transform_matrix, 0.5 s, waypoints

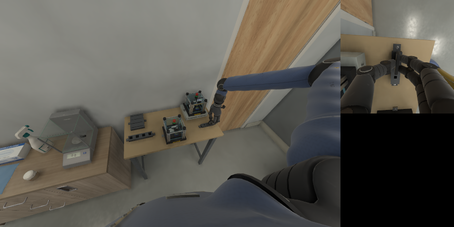R 653 -543 55, -8 0 -100, -100 0 8, 4, tips 0 -14 177, 15 13 178, -15 11 178. Base. Head -14 48. Camera 133 -29 862, 65 -16 -75, -25 -97 0
matrix: 0.000 -0.997 -0.083 0.653 -1.000 0.000 0.000 -0.543 0.000 0.083 -0.997 0.055; gripper: 0.004; thumb: 0.000 -0.014 0.177; index: 0.015 0.013 0.178; middle: -0.015 0.011 0.178
base: 0.000 0.000 0.000
head: -0.250 0.838

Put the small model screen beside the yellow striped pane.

matrix: 0.000 -0.997 -0.083 0.646 -1.000 0.000 0.000 -0.514 0.000 0.083 -0.997 0.116; gripper: 0.000; thumb: 0.000 0.005 0.167; index: 0.015 -0.001 0.171; middle: -0.015 -0.005 0.171
head: -0.249 0.838
